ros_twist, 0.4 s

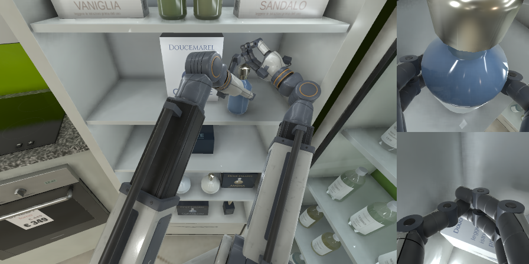R 542 -403 484, 92 23 31, 35 -14 -93, 0, tips 0 -1 140, 12 0 144, -12 0 144. L 468 -355 359, 35 -72 -60, -90 -44 0, 64, tips 0 42 145, 12 -37 147, -12 -40 147. Camera 39 -32 648, 69 -27 -67, -37 -93 0

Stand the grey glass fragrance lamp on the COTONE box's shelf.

right_twist: {linear: {x: 0.000, y: 0.000, z: 0.000}, angular: {x: 0.00, y: 0.00, z: 0.00}}
right_gripper: {position: 0.000}
right_thumb: {thumb_x: 0.000, thumb_y: -0.043, thumb_z: 0.023}
right_index: {index_x: 0.000, index_y: 0.033, index_z: 0.018}
right_middle: {middle_x: 0.000, middle_y: 0.036, middle_z: 0.019}
left_twist: {linear: {x: 0.000, y: 0.000, z: 0.000}, angular: {x: 0.00, y: 0.00, z: 0.00}}
left_gripper: {position: 0.075}
left_thumb: {thumb_x: 0.000, thumb_y: 0.035, thumb_z: 0.002}
left_index: {index_x: 0.000, index_y: -0.035, index_z: 0.002}
left_middle: {middle_x: 0.000, middle_y: -0.034, middle_z: 0.002}
